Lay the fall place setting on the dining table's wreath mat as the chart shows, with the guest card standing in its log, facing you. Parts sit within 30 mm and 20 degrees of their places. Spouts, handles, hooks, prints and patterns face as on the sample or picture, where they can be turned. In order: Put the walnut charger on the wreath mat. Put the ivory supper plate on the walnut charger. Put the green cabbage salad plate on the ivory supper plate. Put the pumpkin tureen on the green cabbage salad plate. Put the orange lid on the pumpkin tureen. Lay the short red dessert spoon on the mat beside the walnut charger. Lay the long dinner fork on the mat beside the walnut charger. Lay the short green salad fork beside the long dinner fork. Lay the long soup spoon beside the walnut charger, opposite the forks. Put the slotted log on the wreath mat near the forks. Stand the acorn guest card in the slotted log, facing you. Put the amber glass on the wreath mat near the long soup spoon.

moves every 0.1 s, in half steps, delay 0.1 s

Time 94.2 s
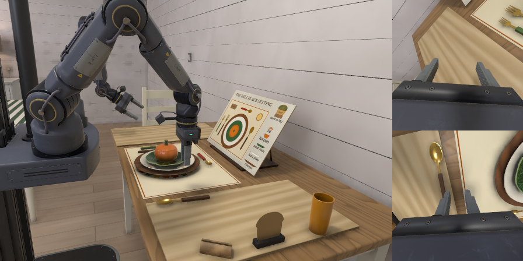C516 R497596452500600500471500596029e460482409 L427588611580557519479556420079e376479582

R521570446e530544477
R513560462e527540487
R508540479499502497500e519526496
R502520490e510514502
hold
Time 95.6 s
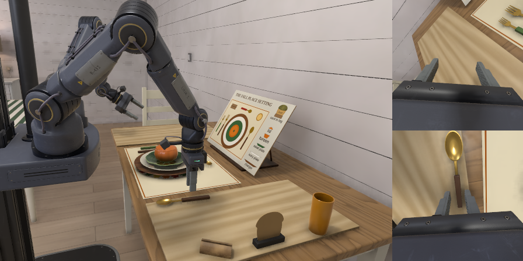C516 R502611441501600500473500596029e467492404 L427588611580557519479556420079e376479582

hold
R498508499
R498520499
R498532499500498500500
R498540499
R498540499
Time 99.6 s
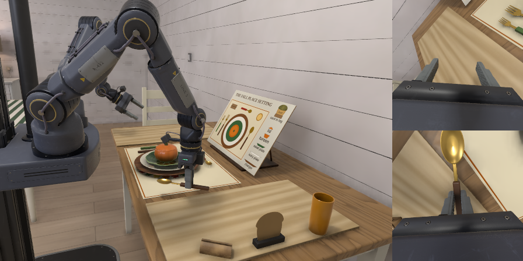C516 R500611444500600500528500596013e467489411 L427588611580557519479556420079e376479582

R493492512501540498500
R491492512501540498500
R491492512500538500500
R491494512502538501500
R491496512502538501500
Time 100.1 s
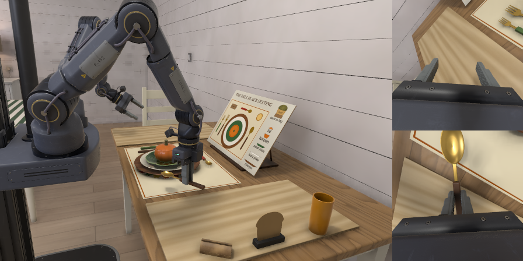C516 R498609448500600500560500580013e466486416 L427588611580557519479556420079e376479582

R491496512500540500500
R493494512500540500500e498494516
R492494514500540500500e499494514
R491496512500540500500
R491498512500540500500
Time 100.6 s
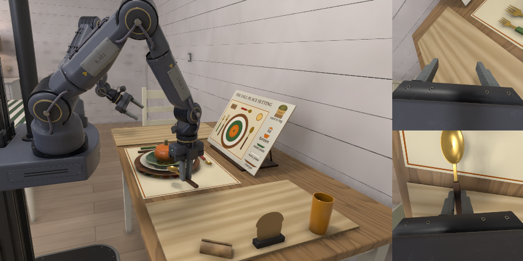C516 R497608451500600500584500554013e465484421 L427588611580557519479556420079e376479582

R490498513500538500500
R490498513500538500500
R491498512500538500500
R493498512500540500500
R493498512500540500500
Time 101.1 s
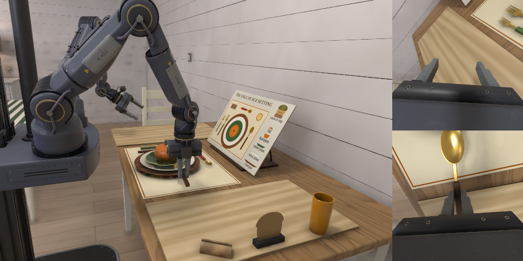C516 R495608455500600500598500522013e464482427 L427588611580557519479556420079e376479582

R491498512500538500500
R490498513500538500500
R490500513500540500500
R493500512500538500500
R493500512501538498500e498500516
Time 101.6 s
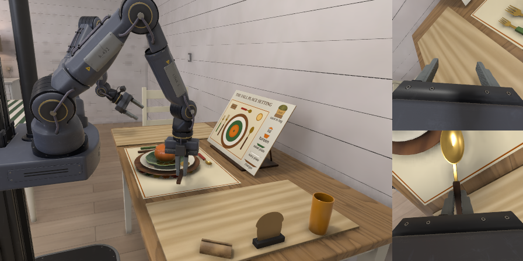C516 R493608458500600500599500486013e463481434 L427588611580557519479556420079e376479582

R491500512501538498500e496500516
R490502513500540500500e495498524
R491502512500538500500e492498538
R493502512500538500500e488496547
R491502512500540500500e486496552
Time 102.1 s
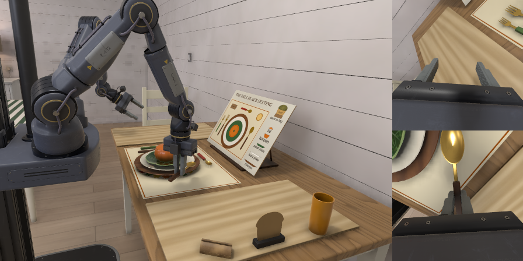C516 R491608462500600500588500453013e462480440 L427588611580557519479556420079e376479582

R491502512500540500500e485498554
R491502512500538500500e484500552
R491504512500538500500e484504552
R493506512500540500500e484506552
R491508512500540500500e483508554
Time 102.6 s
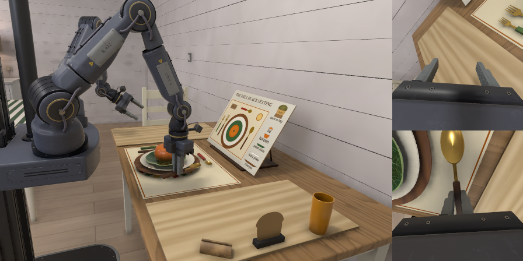C516 R489609466500600500566500425013e458480453 L427588611580557519479556420079e376479582

R490508513501538498500e481510555
R489514517501536498500e482516557
R488528521500526500500e493528557
R487542523500516500500e502538555
R490542515e507538542
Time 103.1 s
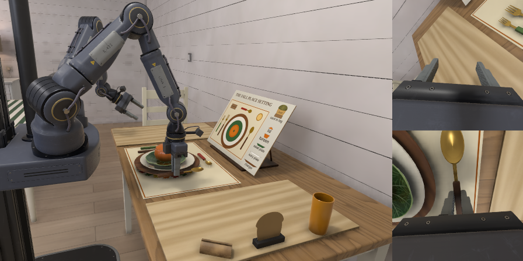C516 R487613470500600500539500408013e454483467 L427588611580557519479556420079e376479582

R496536505e511532528
R498530499e514526514
R499524497502500501513e516520504
R499514497e511512500
Re504506500
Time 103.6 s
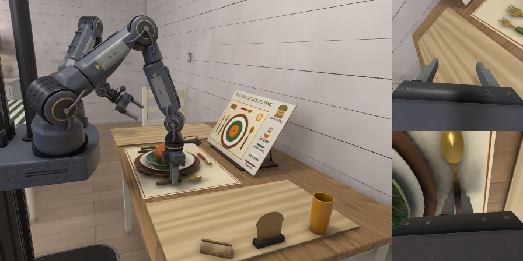C516 R485623472500600500537500407013e456491474 L427588611580557519479556420079e376479582

R498500499
hold
hold
R499484497
R500468496
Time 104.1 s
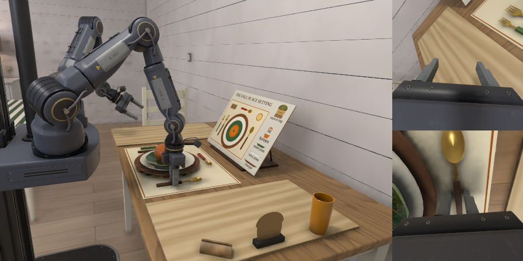C516 R485623472500600500536500407026e457492474 L427588611580557519479556420079e376479582

R504448491500502496500
R507438477499506491500
R515438450501512487500e469454475
R526446422503518482536
R531462405502518479500
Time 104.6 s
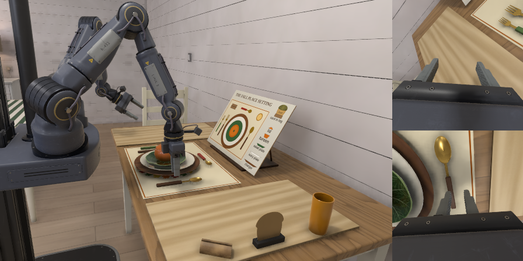C516 R488609466507600500531498405026e449482471 L427588611580557519479556420079e376479582

R532472395502518479500
R532480395501518481500
R535484393502520479500
R534488395500518478500
R534492391500518478500
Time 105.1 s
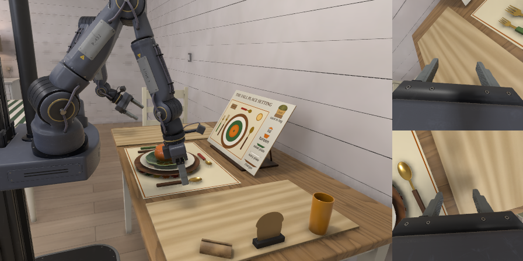C516 R497603439525597500514496401062e453474448 L427588611580557519479556420079e376479582

R534496391502518479500
R534498391502520479500
R536498392502520479500
R535500393502518479500
R537504390502518479500
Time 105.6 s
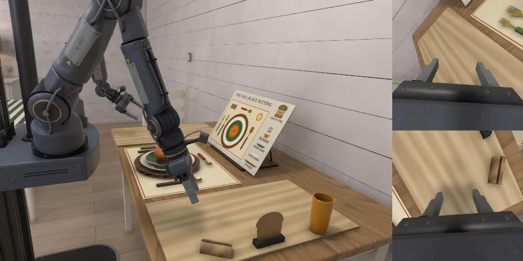C516 R506603412542591495496496400062e455475415 L427588611580557519479556420079e376479582

R535510393502520479500e487536401
R533516404502518479500e493542414
R532520414501516481500e494546422
R523520436501512486500
R515518461501508492500
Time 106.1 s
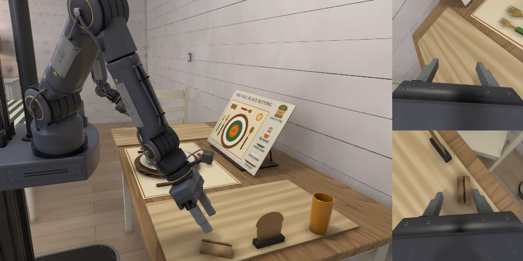C516 R516606387556582488481499402062e452485389 L427588611580557519479556420079e376479582

R507510483500506496500
R501504496501502498500
hold
hold
R503514499
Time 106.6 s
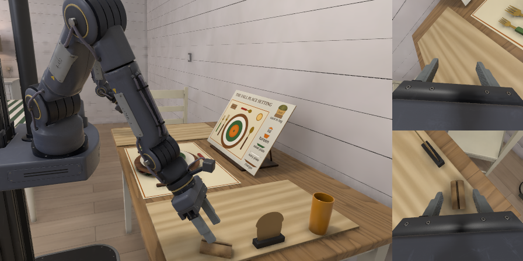C516 R517609384558581487478500402062e452490384 L427588611580557519479556420079e376479582

R507530498
R510542497
R511544498
R510538497
R507528498
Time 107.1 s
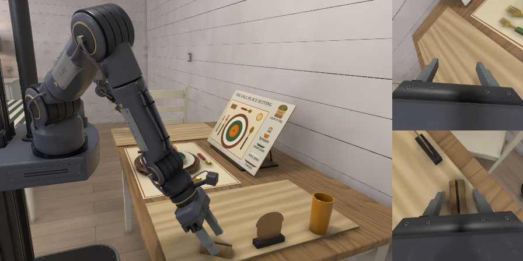C516 R520617384558581487478500402062e456497382 L427588611580557519479556420079e376479582

R503514497
R500504500
hold
R498498499498500499460
R498498499498500499460
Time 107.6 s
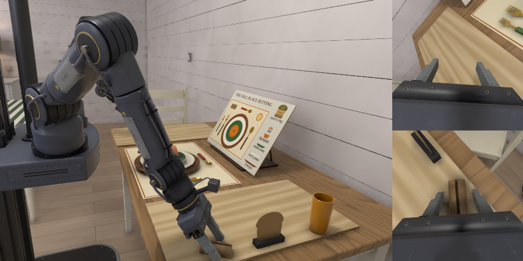C516 R521620383558581487478500402062e458501380 L427588611580557519479556420079e376479582

R498498499500500500460
hold
R500498500500500500460
R500498500500500500461
R500496500
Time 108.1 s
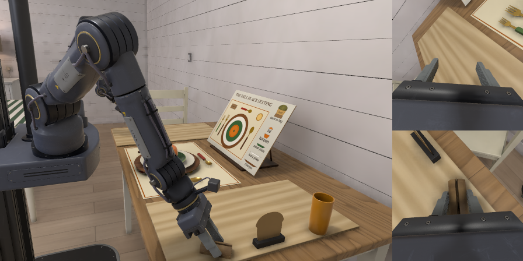C516 R521620383558581487478500402037e458501381 L427588611580557519479556420079e376479582

R498486499
R498474499
R497468501
R497470501
R498482499
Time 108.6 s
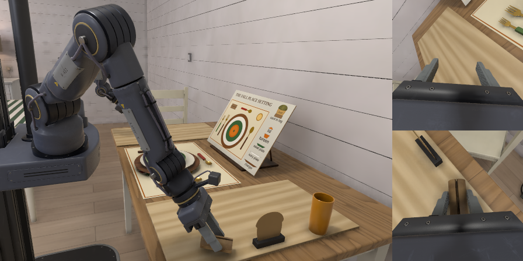C516 R521616384558581487478500402037e457497382 L427588611580557519479556420079e376479582

hold
R498498499
hold
R497496501
R498488512500494500500
R497478529500488500500
R495466558501478498500
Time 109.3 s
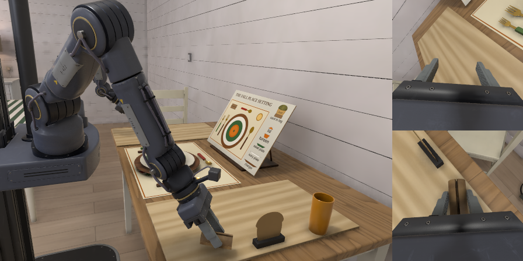C516 R521613384558581488479500402037e456494383 L427588611580557519479556420079e376479582

R491458584501470498500
R489462601500466500500e495468530
R489468616500462500500e503472537
R488478618500464500500
R486482619500462500500
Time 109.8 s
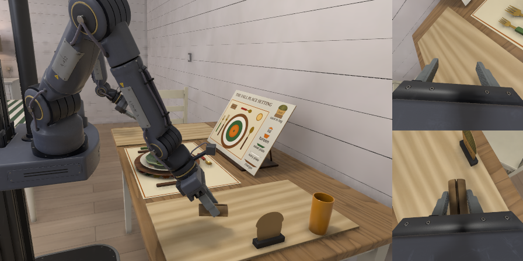C516 R519605406559581503505500400037e453487389 L427588611580557519479556420079e376479582

R488484620500462500500
R488486620500462500500
R485488621502464501500
R486490619502464501500
R486492619500464500500
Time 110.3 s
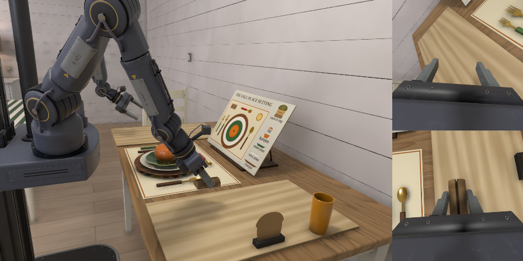C516 R516601437555581522538500407037e457484398 L427588611580557519479556420079e376479582

R485494621500462500500
R485494616501462498500
R483496620502462501500
R485496616500464500500
R484498618500464500500
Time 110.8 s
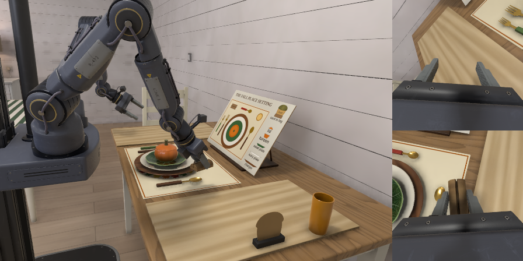C516 R512600468545581539566500425037e464485411 L427588611580557519479556420079e376479582

R484498614500464500500
R485500616502464501500
R485500616503464499500
R484502614501464498500
R482502618500462500500
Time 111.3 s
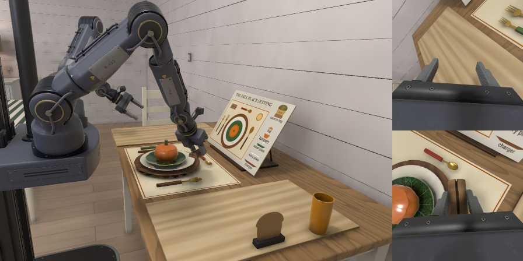C516 R508600499530581551587500450037e470489429 L427588611580557519479556420079e376479582

R483504616500462500500e520534566
R484506614500462500500e519542561
R482508613502464501500e518548565
R482510613502464501500e514552568
R482510611503464499500
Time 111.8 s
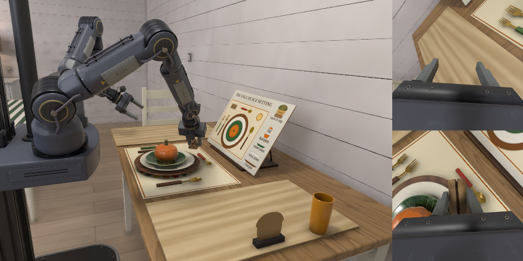C516 R504602530510581558598500482037e474498447 L427588611580557519479556420079e376479582

R482516611501464498500
R482518613501462498500
R482524611500462500500
R487530604502464501500
R489540590503468499500
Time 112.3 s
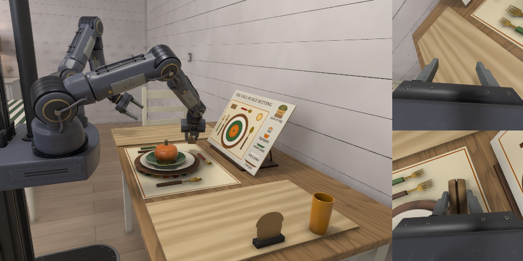C516 R499607559491581558599500516037e475516467 L427588611580557519479556420079e376479582

R491544567503472499500
R492542542501482498500
R496536520501490498500
R502528507
R500524500502498501519
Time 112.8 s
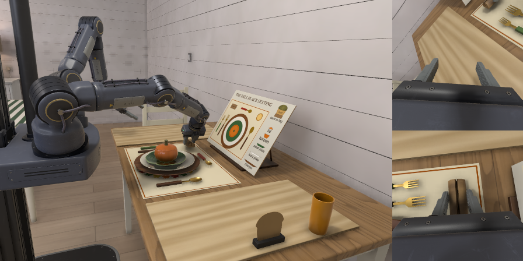C516 R497618575479581555593500536037e470539483 L427588611580557519479556420079e376479582

R501514498
hold
hold
hold
hold
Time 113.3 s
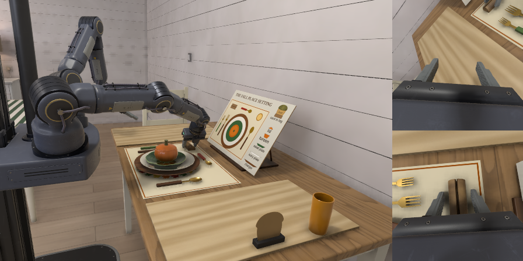C516 R497622575478581555593500537056e469544484 L427588611580557519479556420079e376479582

hold
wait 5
R499482491
R501464486500502500474
R509444471500506500500
R515434456500512500500
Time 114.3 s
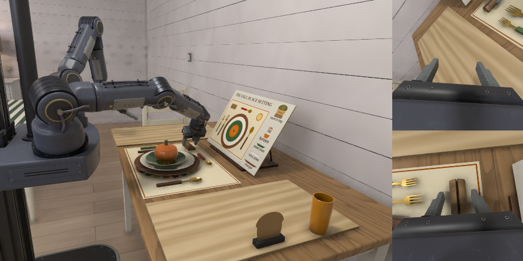C516 R497618574479581555593500536056e470540482 L427588611580557519479556420079e376479582

R522430431501520498500e533402427
R525436413500524500500
R529446398500528500500
R529458393500528500500
R529466387500528500500
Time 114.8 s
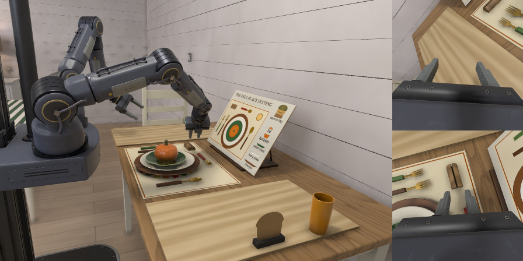C516 R504602554491581559599499517030e477515464 L427588611580557519479556420079e376479582

R532470386502526501500
R531476388502526501500
R532480386500528500500
R532482386500528500500
R532482384500528500500
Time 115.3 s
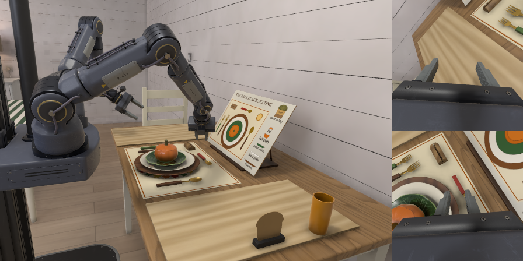C516 R513596525506580560600499492030e476500441 L427588611580557519479556420079e376479582

R531486388500526500500e487474422
R531486388500526500500
R532488386500526500500
R532490386500528500500
R532492386500528500500
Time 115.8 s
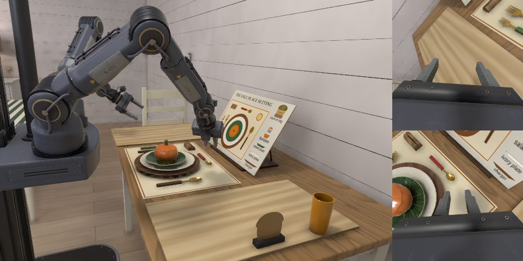C516 R521592496520580557595499468030e472492421 L427588611580557519479556420079e376479582

R532492384500528500500
R532492386500526500500
R532494384500526500500
R530496383502528501500
R530496383502528501500e474502445
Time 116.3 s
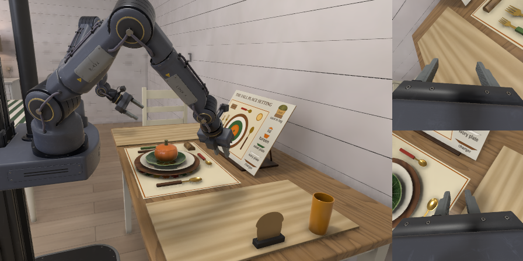C516 R530591466533580551584499446030e465489405 L427588611580557519479556420079e376479582

R530496385501528498500e477504450
R532496386501526498500e478504457
R533498382500528500500e480506462
R532500384500528500500
R530502383500528500500
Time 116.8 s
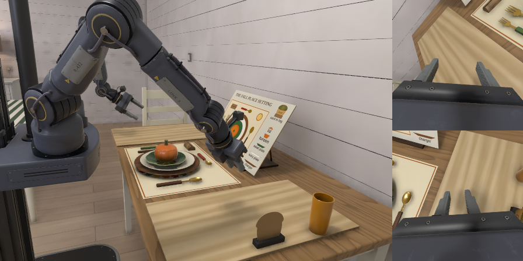C516 R538590436545579542568500427030e459490393 L427588611580557519479556420079e376479582

R530502385500526500500
R532504384500528500500
R532506386501528498500
R532510390501526498500
R529514398498524499500
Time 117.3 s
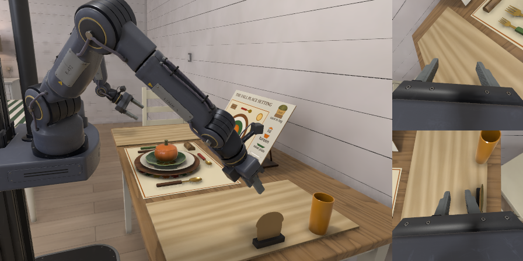C516 R547592406554579530548500412030e456493386 L427588611580557519479556420079e376479582

R523514425498520499500
R515512450500514500500
R507506477
hold
hold
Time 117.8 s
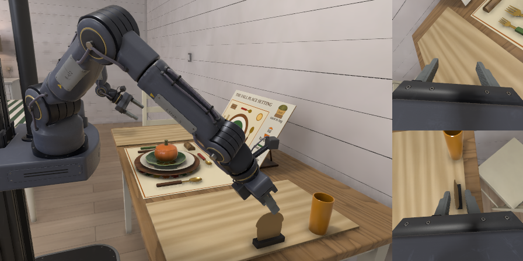C516 R552595391557579523537500407030e458498383 L427588611580557519479556420079e376479582

hold
hold
hold
R499498504
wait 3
R502508501
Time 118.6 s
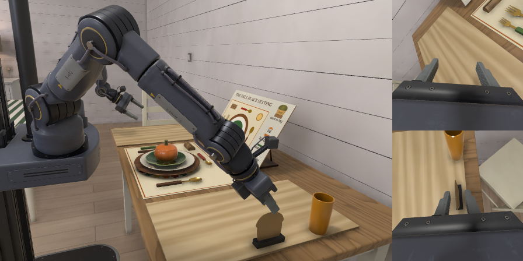C516 R552595392557579523537500407030e459498383 L427588611580557519479556420079e376479582

R506522502
R509538505
R512544507
R513542505501502498500
R511536504
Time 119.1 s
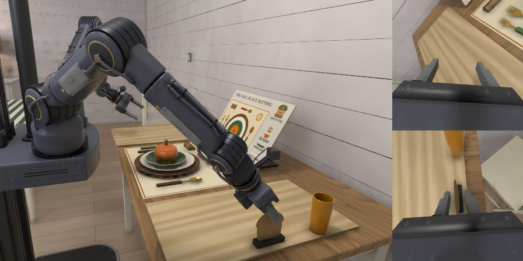C516 R554603393557579523537500407030e462503383 L427588611580557519479556420079e376479582

R507528503e511528494
R506520502e508522495
R502510501e505512498
R499504502e504506501
Re501500503
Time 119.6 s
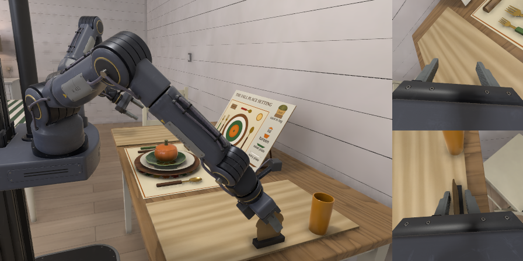C516 R556609394558578523536500407030e465510382 L427588611580557519479556420079e376479582

R498498499500500500470
hold
hold
hold
hold
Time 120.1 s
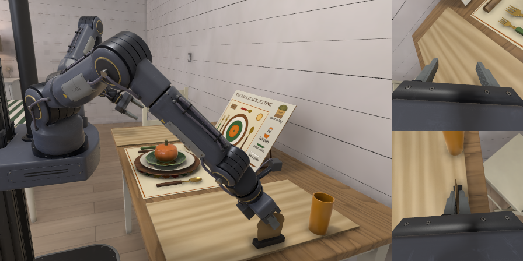C516 R556609394558578523536500407001e465510382 L427588611580557519479556420079e376479582

hold
R498496499
R498488499
R497480501
R497470501
R498464499
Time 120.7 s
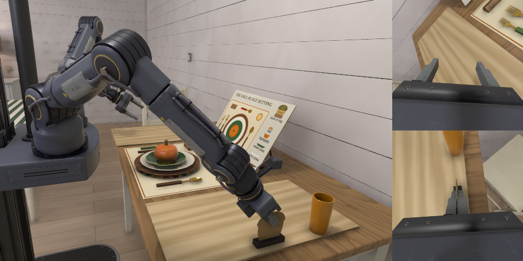C516 R556607394558578523536500407001e464508382 L427588611580557519479556420079e376479582

R498464499
R497472501
R499484502
hold
hold
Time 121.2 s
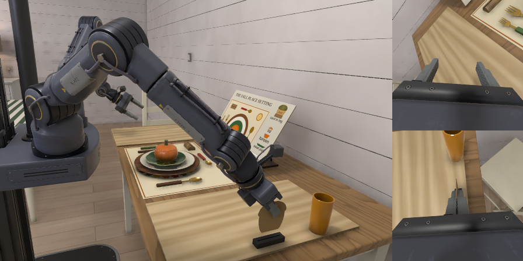C516 R556600394558578523536500407001e463503384 L427588611580557519479556420079e376479582

hold
hold
R494492510500496500500
R489484528500492500500
R482476557500486500500
R475474580498480499500
